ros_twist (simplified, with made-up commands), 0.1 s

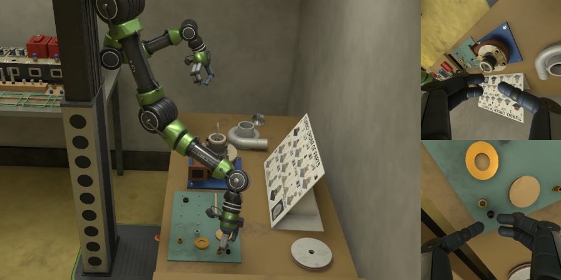R 449 -502 43, 2 7 -100, 36 93 7, 20, tips 0 -19 129, 12 17 130, -12 18 131. L 351 140 322, 13 -58 -81, 60 69 -40, 21, tips 0 19 129, 12 -18 131, -12 -19 130. Base. Camera 341 -1667 1184, 2 85 -53, 100 0 4

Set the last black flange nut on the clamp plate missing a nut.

right_twist: {linear: {x: 0.008, y: 0.000, z: -0.092}, angular: {x: 0.00, y: 0.00, z: 0.00}}
right_gripper: {position: 0.020}
right_thumb: {thumb_x: 0.000, thumb_y: 0.000, thumb_z: 0.000}
right_index: {index_x: 0.000, index_y: 0.000, index_z: 0.000}
right_middle: {middle_x: 0.000, middle_y: 0.000, middle_z: 0.000}
left_twist: {linear: {x: 0.000, y: 0.000, z: 0.000}, angular: {x: 0.00, y: 0.00, z: 0.00}}
left_gripper: {position: 0.021}
left_thumb: {thumb_x: 0.000, thumb_y: 0.000, thumb_z: 0.000}
left_index: {index_x: 0.000, index_y: 0.000, index_z: 0.000}
left_middle: {middle_x: 0.000, middle_y: 0.000, middle_z: 0.000}
cmd_vel: {linear: {x: 0.000, y: 0.000}, angular: {z: 0.00}}
